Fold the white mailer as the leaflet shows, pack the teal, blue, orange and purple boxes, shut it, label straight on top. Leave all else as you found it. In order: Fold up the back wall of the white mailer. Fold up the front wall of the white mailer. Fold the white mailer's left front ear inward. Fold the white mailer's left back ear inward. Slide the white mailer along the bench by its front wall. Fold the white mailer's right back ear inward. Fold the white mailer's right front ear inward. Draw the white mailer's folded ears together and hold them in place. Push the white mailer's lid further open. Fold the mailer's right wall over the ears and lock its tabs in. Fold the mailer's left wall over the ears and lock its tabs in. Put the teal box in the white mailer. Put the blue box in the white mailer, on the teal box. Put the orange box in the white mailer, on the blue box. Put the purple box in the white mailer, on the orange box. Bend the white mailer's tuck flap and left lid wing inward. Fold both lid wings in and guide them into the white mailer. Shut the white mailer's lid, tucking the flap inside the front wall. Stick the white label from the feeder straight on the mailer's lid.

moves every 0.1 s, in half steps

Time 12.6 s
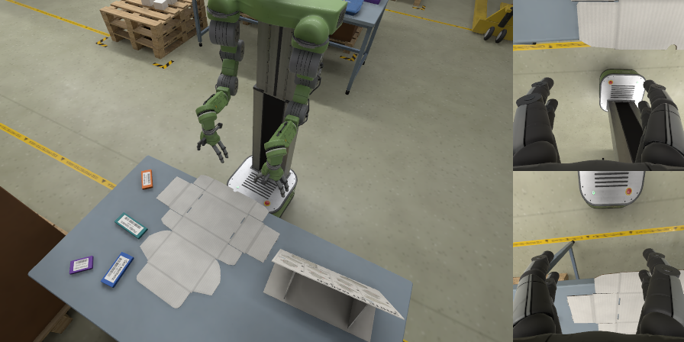C553 R449766476500600500585500447126t518426647i518574647m482574647r482426647e466720549 L521766427500600500415500553126t518574647i518426647m482426647r482574647e550718497

R500498502 L500498502t500499500i500501500m500501500r500499500
R500472502t500506500i500494500m500494500r500506500 L496494502498516500500t500494500i500506500m500506500r500494500
R502430502t500512500i500489500m500489500r500511500 L490490503494538501500t500488500i500512500m500512500r500488500
R502402502t500511500i500489500m500489500r500511500 L484486503492554503500t500489500i500512500m500512500r500488500
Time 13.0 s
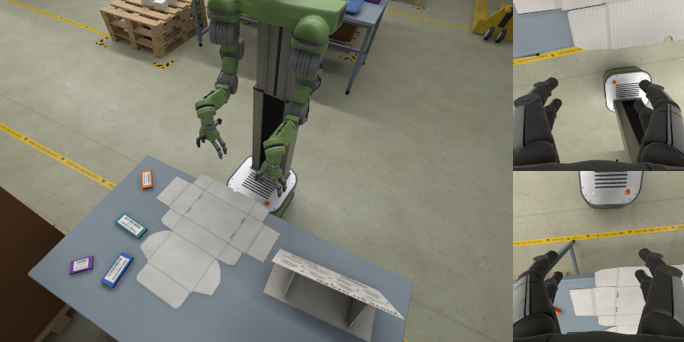C553 R449756475500600500585500447115t518435647i518565647m482565647r482435647e466716548 L520765427499600497427501568114t518565647i518435647m482435647r482565647e550719498

R502394502t500509499i500490499m500490499r500510499 L484484503492558501500t500491500i500511500m500511500r500489500
R500396502t500506500i500489500m500489500r500511500 L484482503490558501500t500494500i500511500m500511500r500489500
R500418502t500505500i500489500m500489500r500511500 L482484502490558501500t500495500i500511500m500511500r500489500
R500458502500500500500t500506500i500488500m500488500r500512500 L488488503494542499500t500495500i500511500m500511500r500489500
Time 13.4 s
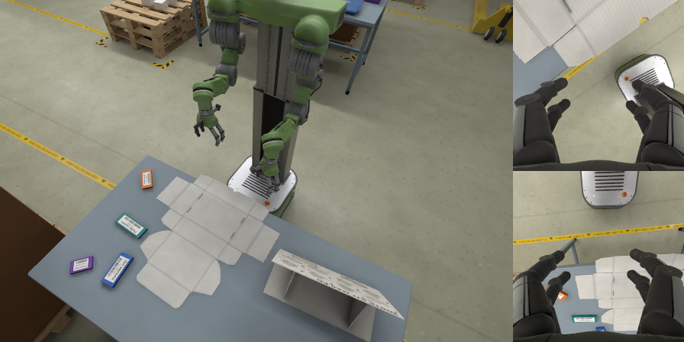C553 R449737476500600499585500447094t518443647i518553647m482553647r482447647e466703546 L516762428496600491462507592093t518557647i518448647m482448647r482552647e551720499

Rt500507500i500489500m500489500r500511500 L494494501498518500500t500493500i500511500m500511500r500489500
Rt500508500i500489500m500489500r500511500 Lt500492500i500511500m500511500r500489500
Rt500508500i500488500m500488500r500512500 Lt500491500i500512500m500512500r500488500
Rt500508500i500488500m500488500r500512500 Lt500491500i500512500m500512500r500488500
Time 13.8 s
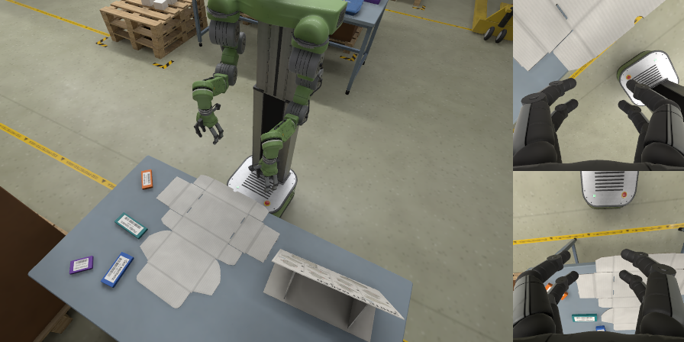C553 R449737476500600500585500447071t518453647i518539647m482539647r482461647e466702546 L515761427496600491466507594070t518547647i518461647m482461647r482539647e551720499

Rt500509500i500488500m500488500r500512500 Lt500491500i500512500m500512500r500488500
R502498502t500509500i500488500m500488500r500512500 L502498502t500492500i500512500m500512500r500488500
Rt500510500i500488500m500488500r500512500 L502498504t500490500i500512500m500512500r500487500
R502500504t500512500i500487500m500487500r500513500 L502498504t500488500i500513500m500513500r500487500
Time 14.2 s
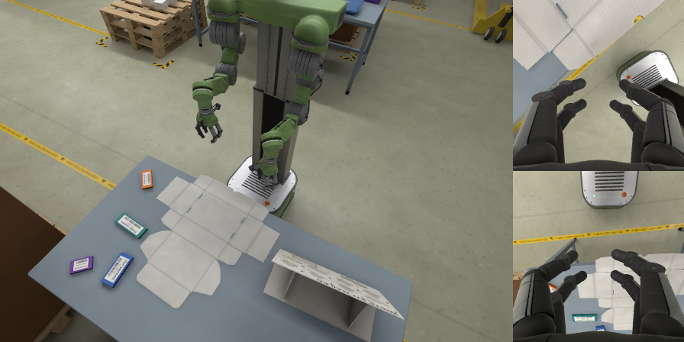C553 R449737476500600500585500447049t518463647i518527647m482527647r482473647e466702546 L515761428496600491465507594048t518537647i518473647m482473647r482526647e551720499

Rt500512500i500487500m500487500r500513500 Lt500488500i500513500m500513500r500488500
Rt500512500i500494500m500494500r500506500 Lt500487500i500506500m500506500r500494500
Rt500513500i500495500m500495500r500505500 Lt500487500i500505500m500505500r500495500
Rt500512500 Lt500493499i500503499m500503499r500498499
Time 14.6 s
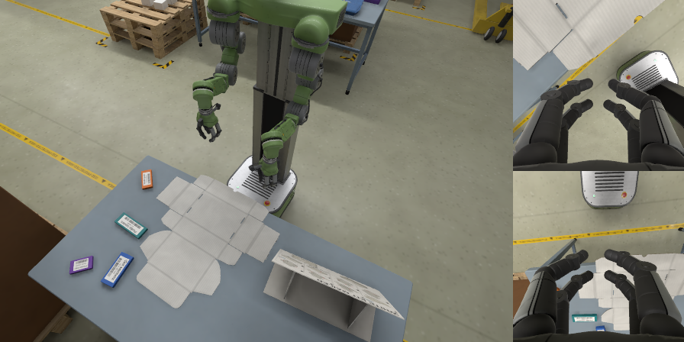C553 R449737476500600500585500447020t518480647i518516647m482516647r482484647e466702546 L515761428496600491465507594019t518519647i518484647m482484647r482516647e551720499

Rt500506498i500488496m500488496r500512496 Lt500493497i500513495m500513495r500487495
Rt500501500i500498500m500498500r500502500 Lt500498500i500501500m500501500r500499500
Rt500501500i500501500m500501500r500499500 L496494502496518500500t500497500i500504499m500504499r500496499
Rt500502501 L488486503492542499500t500489496i500513494m500513494r500487494e502512502
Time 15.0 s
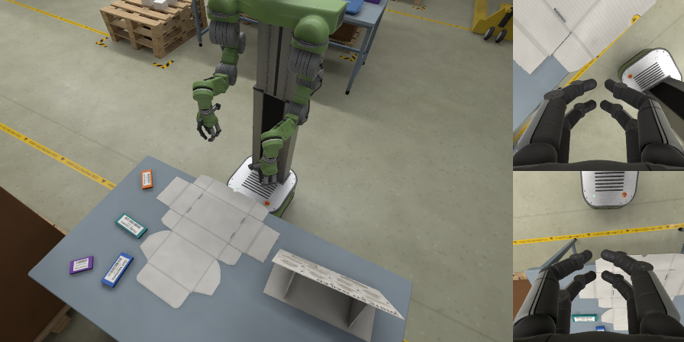C553 R449737476500600500585500447012t518484646i518513646m482513646r482487646e466702546 L515760428495599490475509596009t518515646i518490645m482490645r482510645e551720500

L484482505490554499500t500499500i500496501m500496501r500503501e502514502
L482482504488558499500t500501501e502510502
L482482502488558497500i500490504e502508502
L484482503488558497500e500508500
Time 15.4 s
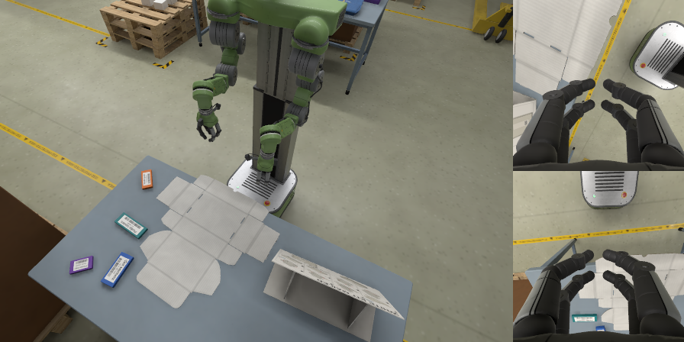C553 R449737476500600500585500447012t518486647i518514647m482514647r482486647e466703546 L511757428492598485512516598010t518514646i518487646m482487646r482512646e551723500

L484482505488556497500e500510500
L481482506488556495500
L482482504486556495500
L482480504486558495500
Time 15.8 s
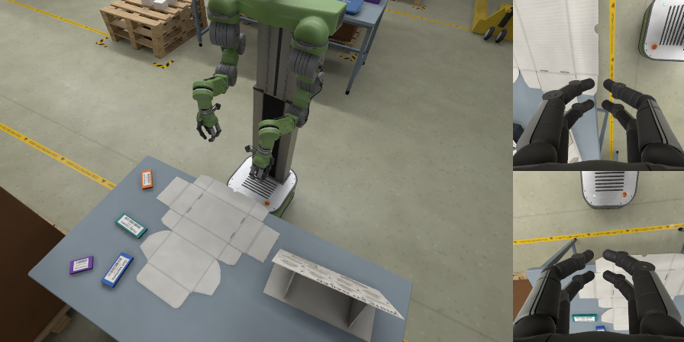C553 R449737476500600500585500447012t518486647i518514647m482514647r482486647e466703546 L506753429487597479557525578012t518514646i518486647m482486646r482513646e552725500

L483480507487558493500
L483480507485556493500
L483480507485556493500
L483480507485556493500
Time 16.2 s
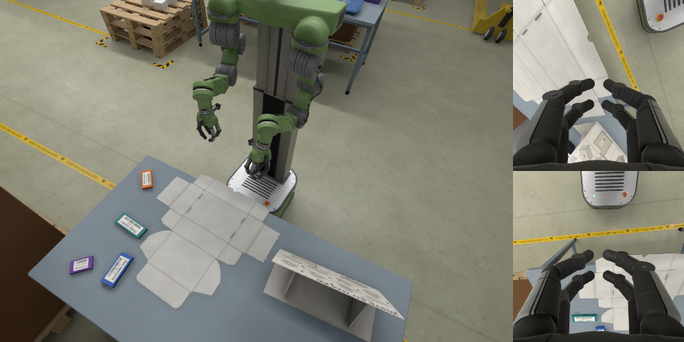C553 R449737476500600500585500447012t518486647i518514647m482514647r482486647e466703546 L502748430482595475585527544012t518514646i518486647m482486646r482513646e552726500

L483480507485554493500
L481478506483554492500
L481478506483554490500
L483478507481556490500
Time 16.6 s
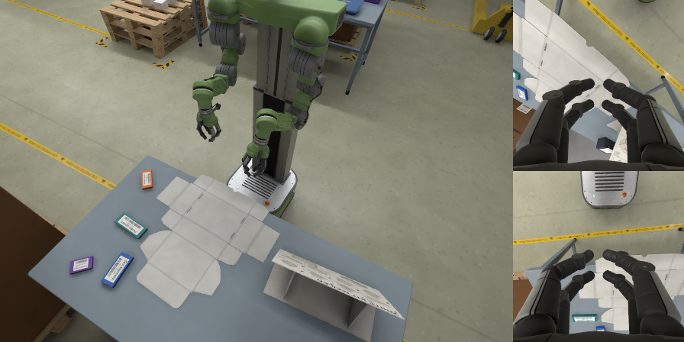C553 R449737476500600500585500447012t518486647i518514647m482514647r482486647e466703546 L499744430478593471596525508012t518514646i518486647m482486646r482513646e551727500

L483478509481556490500
L483478509481554488500
L483478509481552488500e495512493
L483478511479554488500
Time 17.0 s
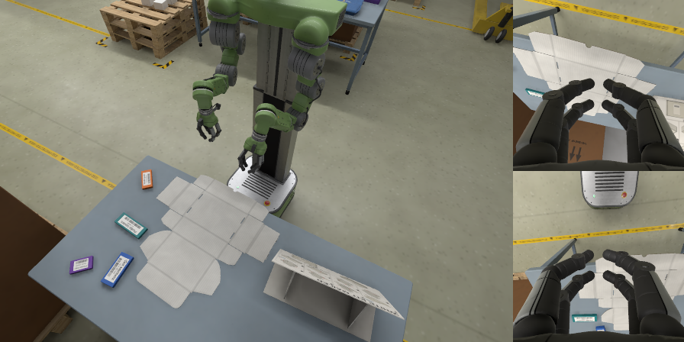C553 R449737476500600500585500447012t518486647i518514647m482514647r482486647e466703546 L494739432472590467591513460012t518514646i518486647m482486646r482513646e551729499

L483476511479554488500
L485476511479552488500
L489484507485536493500
L496494504492516497500
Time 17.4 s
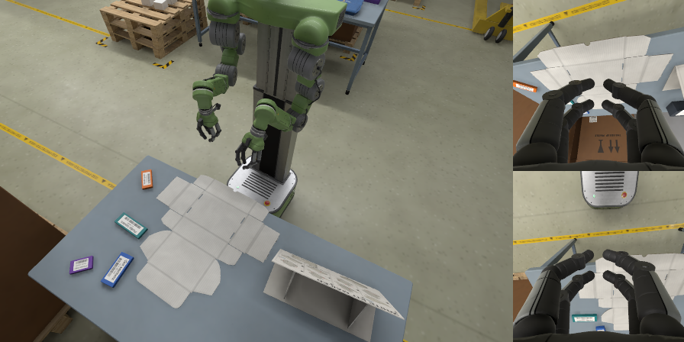C553 R449737476500600500585500447012t518486647i518514647m482514647r482486647e466703546 L491735433468588465575501433012t518514646i518486647m482486646r482513646e550730498

hold
hold
B502500500
B509500503
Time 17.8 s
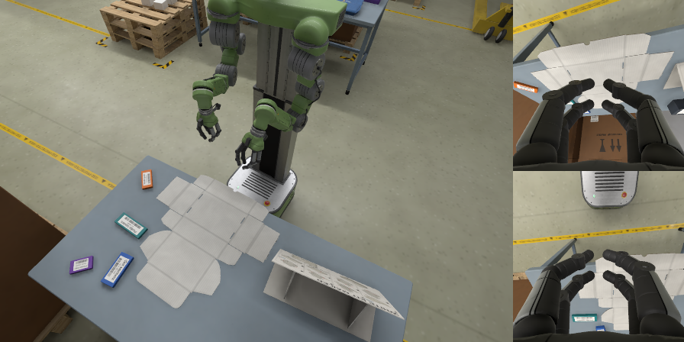C553 R449737476500600499585500447012t518486647i518514647m482514647r482486647e466703545 L491735433468588465574500432012t518514646i518486647m482486646r482513646e550730498

B521500507
B534501510
R495504490 B543501513
B548501515
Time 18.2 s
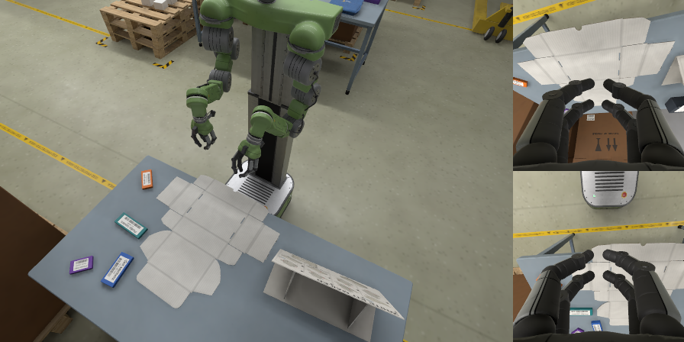C553 R444737460500600499587500450012t518486647i518514647m482514647r482486647e459703532 L487735419469588463576500435012t518514646i518486647m482486646r482513646e545730488

B549501515
B546502514
B538501512
B527501508
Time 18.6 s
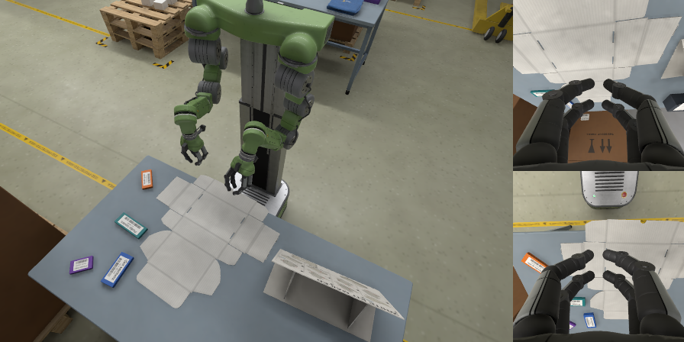C553 R437737440500600500588500453012t518486647i518514647m482514647r482486647e449703513 L482736400471588463578500438012t518514646i518486647m482486646r482513646e537730472

B514500504
hold
hold
hold
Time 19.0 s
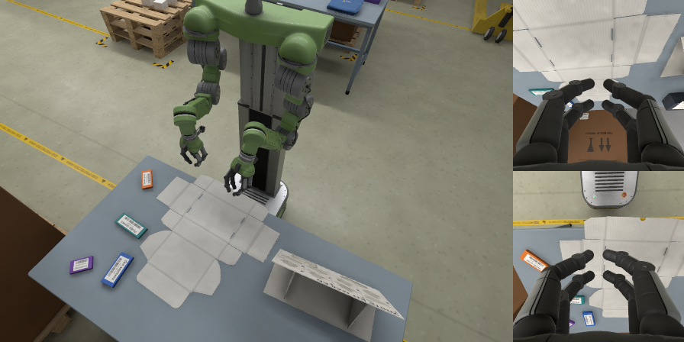C553 R437737439500600499589500454012t518486647i518514647m482514647r482486647e448703510 L482735400470588462579500438012t518514646i518486647m482486646r482513646e536730470

hold
hold
hold
hold
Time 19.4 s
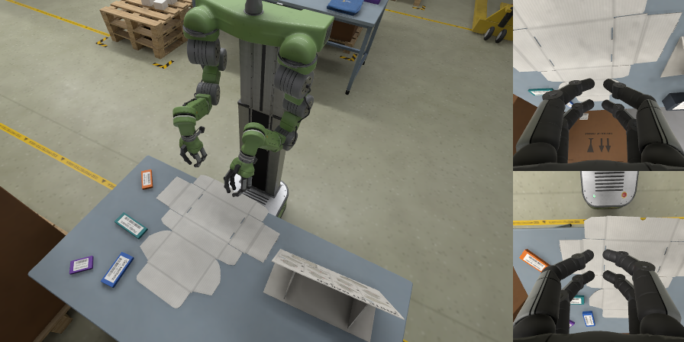C553 R437737438500600500589500454012t518486647i518514647m482514647r482486647e448703510 L482735399471588463579500438012t518514646i518486647m482486646r482513646e536730469

hold
hold
R502500504 L502500504
R500508500e500508498 L500508500e500508498
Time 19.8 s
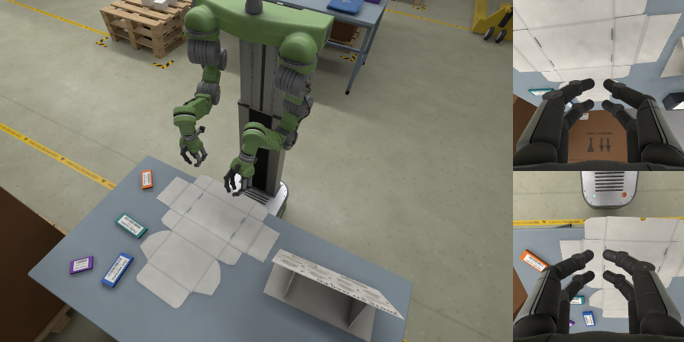C553 R437737439500600499589500454012t518486647i518514647m482514647r482486647e448703510 L482735400471588462579500438012t518514646i518486647m482486646r482513646e536730469

R500522500e500522498 L500522500e498522498
R500536500e500536500 L500536500e500536500
R500546500e500546500 L500546502e502542502
R500554502e500554500 L500554502e504548504
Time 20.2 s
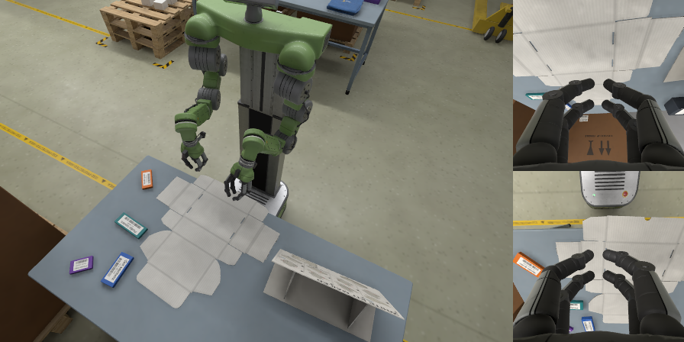C553 R437745438500600500589500454012t518486647i518514647m482514647r482486647e448710510 L482743399471588462579500438012t518514646i518486647m482486646r482513646e536737470

R502550504e500552500 L502550502e502548502
R502542502e500544500 L502542502e500544500
R500538502e500540500 L502538502e500542498
R500542502e500542500 L500540502e500542500
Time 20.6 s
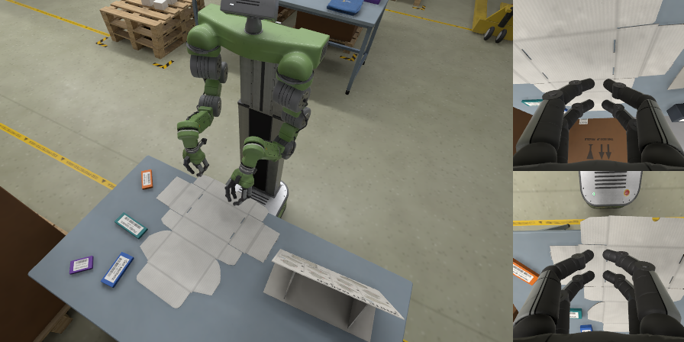C553 R437756439500600500589500454012t518486647i518514647m482514647r482486647e448721510 L482754400471588462579500438012t518514646i518486647m482486646r482513646e536747470

R500542502e500542500 L500542502e500542500
R502542502e500542500 L500542502e500542500
R502540502e500542500 L502540500e500542500
R500536502e500538500 L502536502e498540498
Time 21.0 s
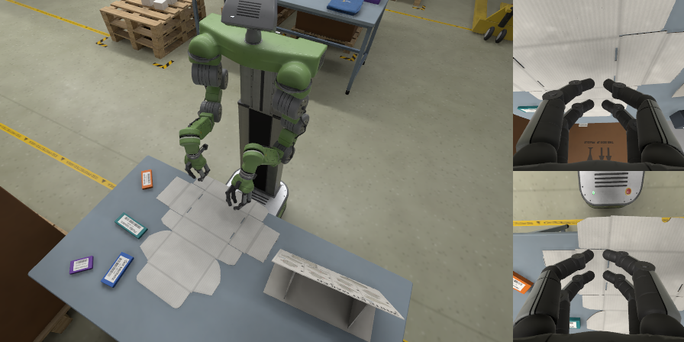C553 R437765439500600500589500454012t518486647i518514647m482514647r482486647e448730510 L482763399471588462579500438012t518514646i518486647m482486646r482513646e536757470

R500528502e500530500 L500528502e497536494
R502514502e500516500 L500514502e497522494
hold
hold
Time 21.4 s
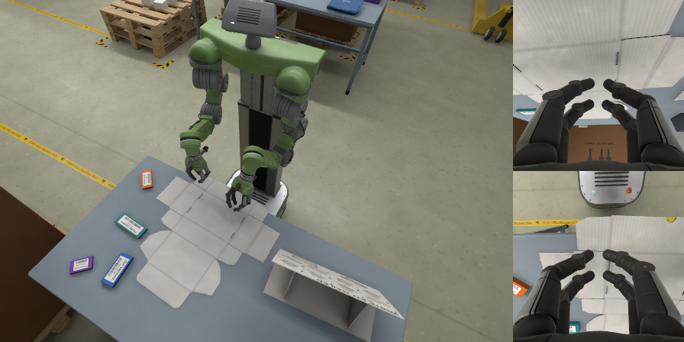C553 R437768439500600500589500454012t518486647i518514647m482514647r482486647e448734510 L482766400471588462579500438012t518514646i518486647m482486646r482513646e536762469

hold
R500500500
hold
R498500502
R494502503500500502500
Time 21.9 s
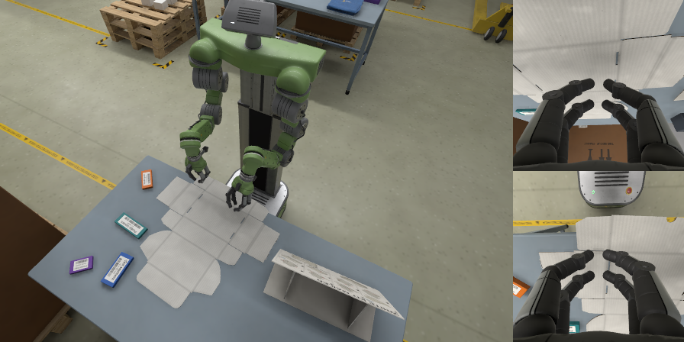C553 R437768439500600500589500454012t518486647i518514647m482514647r482486647e448734510 L482766400471588462579500438012t518514646i518486647m482486646r482513646e536762469

R486504503501498508500
R478506502501496512500
R468506501503496516500
R458506502502494520500
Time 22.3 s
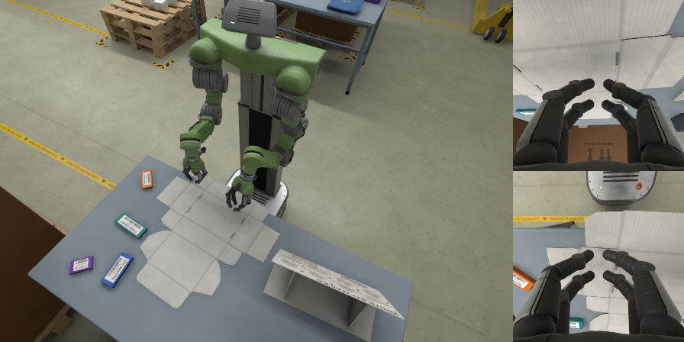C553 R433769439494600500589506455012t518486647i518514647m482514647r482486647e448735509 L482766400471588462579500438012t518514646i518486647m482486646r482513646e536762469

R449506504504492524500e500502502
R440506503503492528500e500502502
R434504502505490533500e500506500
R426500499507488537500e500508500
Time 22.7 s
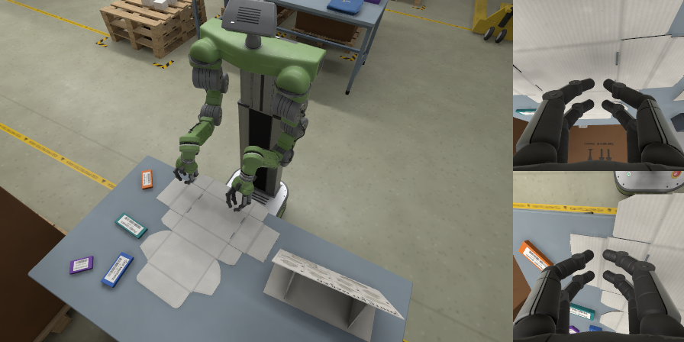C553 R418771439472596503589527462012t518486647i518514647m482514647r482486647e448735509 L482766400471588462579500438012t518514646i518486647m482486646r482513646e536761469

R420492497506484541500e500506500
R416486495508482545500e500506502
R414480492510480549500e500508502
R415470488511478551500e500510502
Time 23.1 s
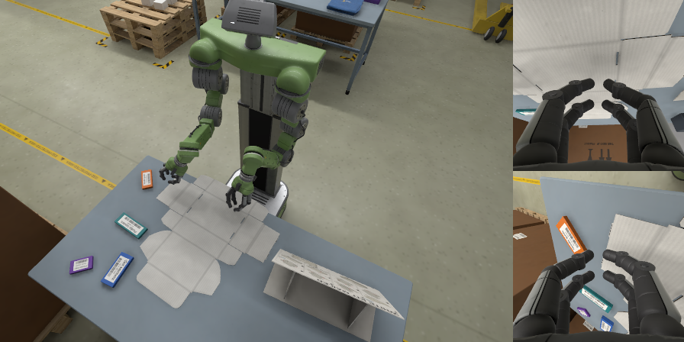C553 R401769438447585504581552474012t518486647i518514647m482514647r482486647e447737509 L482766400471588462579500438012t518514646i518486647m482486646r482513646e536762469

R417462483513476553500e500510502
R422452473515472556500e500510502
R427446467517468558500e500508502
R435440462519466560500e500510504
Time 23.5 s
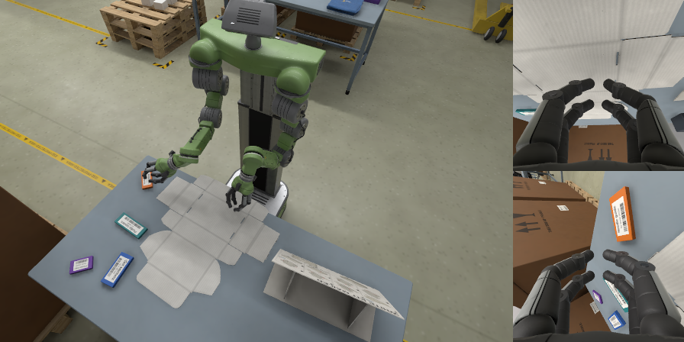C553 R380757432416554497554584498012t518486647i518514647m482514647r482486647e447738508 L482766400471588462579500438012t518514646i518486647m482486646r482513646e536762469

R446436455523464562500e500510504
R458434448528462565500e500512504
R473438439534460565500e500512504
R490448431538456564500e499512506
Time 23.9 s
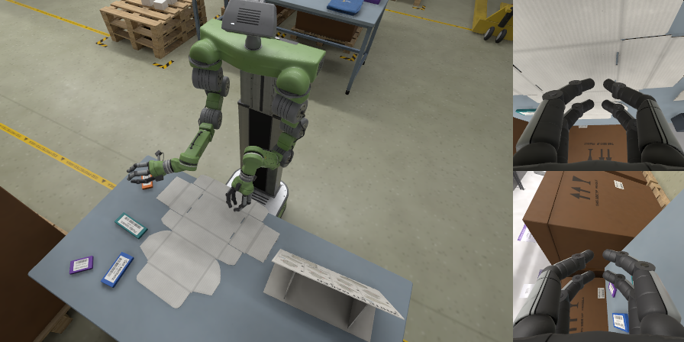C553 R370743420403514479508596527012t518486647i518514647m482514647r482486647e447740508 L482766400471588462579500438012t518514646i518486647m482486646r482513646e536762469

R509462422543454562500e499510506
R528480414547452562500
R546504410551448559500
R560530411555448555500
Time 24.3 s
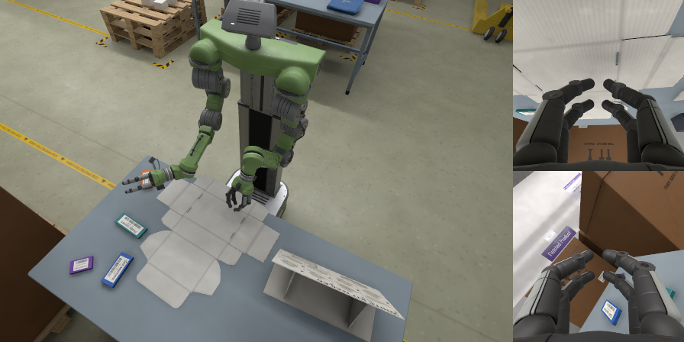C553 R375737400417486447455573551012t518486647i518514647m482514647r482486647e447743508 L482766400471588462579500438012t518514646i518486647m482486646r482513646e536762469

R570556416559446554500
R578572419564446552500
R583572421563446554500
R585556421563446562500
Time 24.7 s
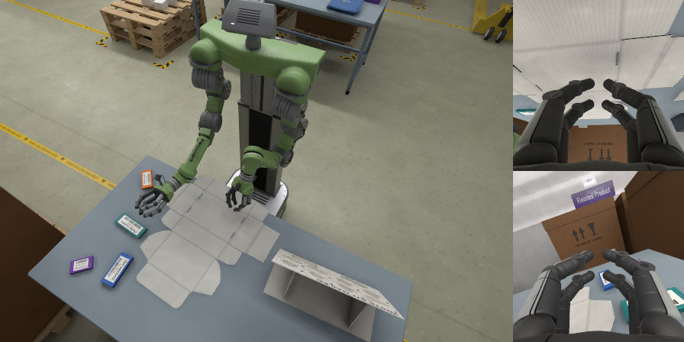C553 R392751381449491415415522549012t518486647i518514647m482514647r482486647e446745507 L482766400471588462579500438012t518514646i518486647m482486646r482513646e535762469

R583540423560446570500
R577526429553446577500
R570520440549446581500e484504456
R561520451547446581500
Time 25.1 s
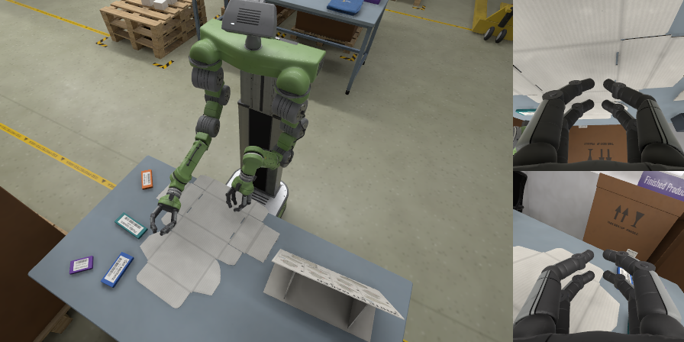C553 R409759365484511402410457510012t518486647i518514647m482514647r482486647e443745499 L482766399471588462579500438012t518514646i518486647m482486646r482513646e536762469

R551522464545446580500
R540530479541448580500
R527528490539448576500
R512528501538450572500
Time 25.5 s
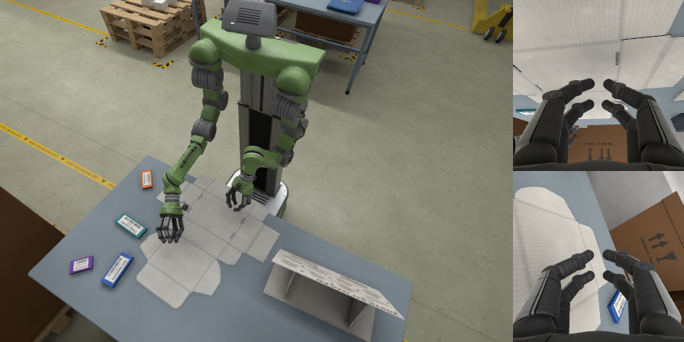C553 R418766359506539408454419463012t518486647i518514647m482514647r482486647e440743490 L482766400471588462579500438012t518514646i518486647m482486646r482513646e536762469

R499524508536450569500e482484456
R491524515536452565500e484486456
R482518522537454560500e484484458 Le500496500
R473512528535456555500e485480463
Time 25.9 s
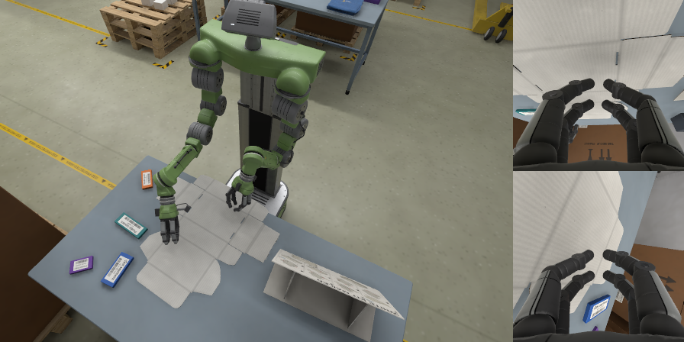C553 R417773363510566426514425435012t518486647i518514647m482514647r482486647e436740481 L482766399471588462579500438012t518514646i518486647m482486646r482513646e536762469

R469506531534458551500e487478465
R465504533532462547500e487480467
R463496533530464543500e489480469
R463492533531466537500e489480471
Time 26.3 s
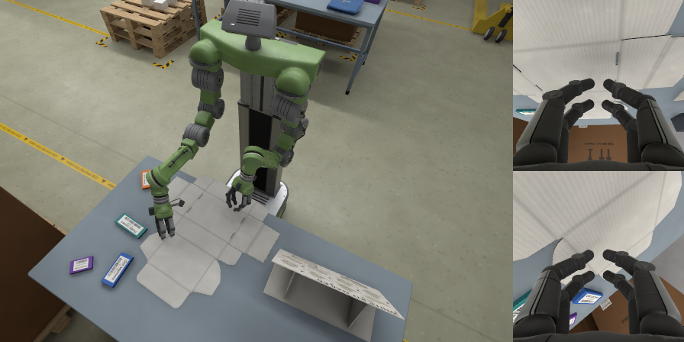C553 R409774370502584445557454432012t518486647i518514647m482514647r482486647e434736475 L482766400471588462579500438012t518514646i518486647m482486646r482513646e536762469

R463488533529470533500e490482473
R465488531526474528500e492486477 Le498500498
R469486529524476526500e492484479
R472486526522480522500e494486481 Le500498500
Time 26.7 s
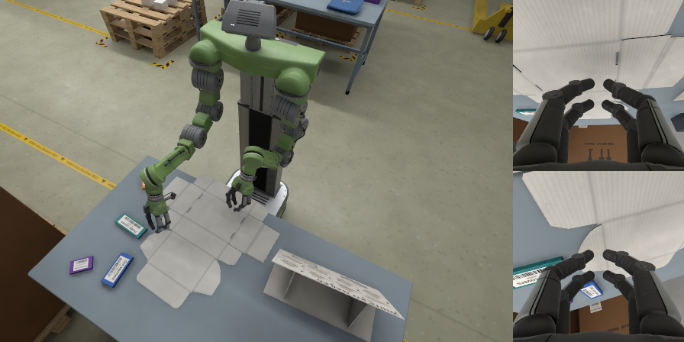C553 R400772377492592462578482440012t518486647i518514647m482514647r482486647e432733471 L482766400471588462579500438012t518514646i518486647m482486646r482513646e536762469

R476484522518484518500e493486483
R480486518515486513500e495488490
R485490515511490511500e495492491
R489492511507494507500e497494494
